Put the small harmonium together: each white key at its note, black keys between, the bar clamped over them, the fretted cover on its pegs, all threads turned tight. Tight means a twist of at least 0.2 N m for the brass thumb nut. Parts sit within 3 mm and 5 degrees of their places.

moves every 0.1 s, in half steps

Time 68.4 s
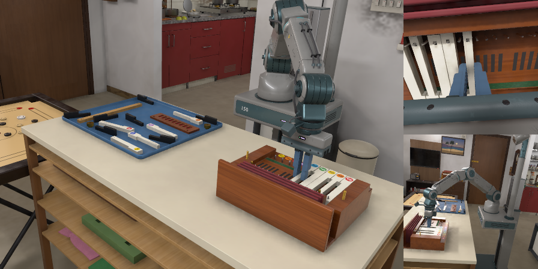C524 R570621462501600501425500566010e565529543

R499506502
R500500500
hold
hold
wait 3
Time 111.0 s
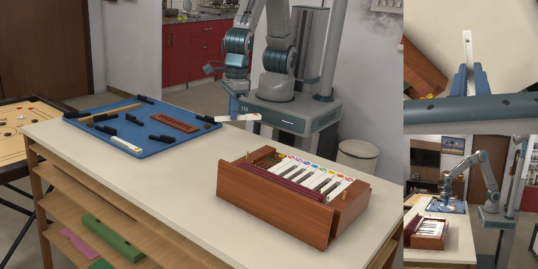C524 R528606524500600501472499596010e557492586

R556496389500462500500
R556498389500462500500
R556500386498460499500
R555502388498462499500
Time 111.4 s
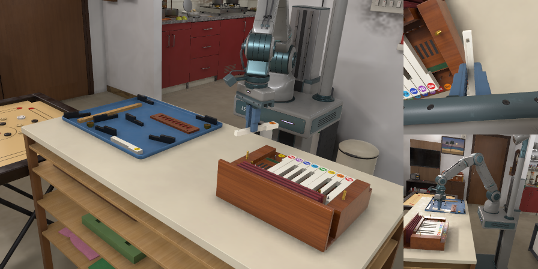C524 R542605497501600501442500581010e557500572

R556502389500462500500
R549512406499468502500
R534532434497478501500
R518540464498486499500
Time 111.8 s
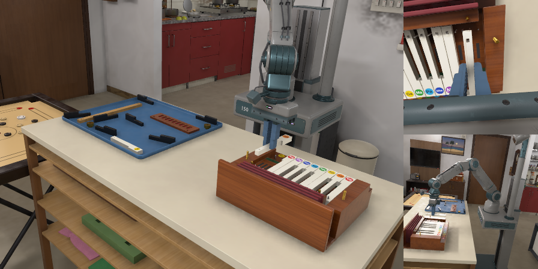C524 R552610479500600501426500568010e558511558

R507534485
R501520498
hold
hold
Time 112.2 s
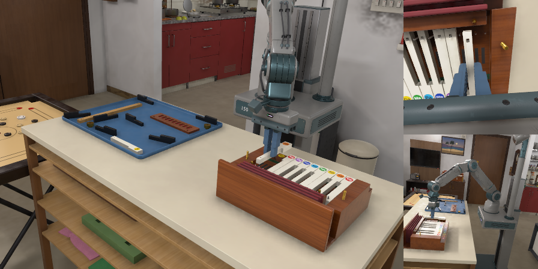C524 R552614478501600501425500566010e558514556

R500500500
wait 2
R498502499
R498504499
R498508499
